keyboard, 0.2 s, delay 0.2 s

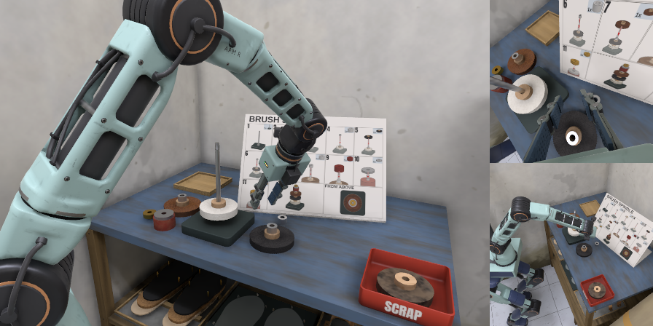R 53 361 786, -25 84 48, 89 0 46, 42. Base. Camera 443, 0 31 95, 100 0 0

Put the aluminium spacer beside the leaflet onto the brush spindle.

> d16 f8 w6 e7
